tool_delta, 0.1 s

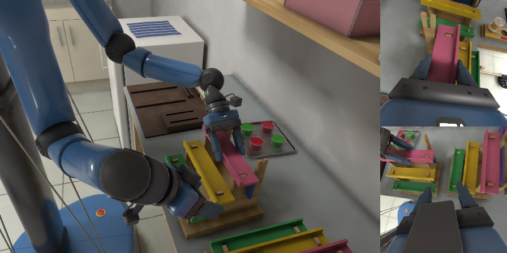R 52 481 401, 59 70 40, 56 0 -83, 64. L 142 564 633, 27 68 -69, -94 1 -35, 59. Base. Camera 738, 3 60 80, 100 -5 0

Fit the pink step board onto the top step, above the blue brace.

R500500500 L495500503500500500490 B500500500
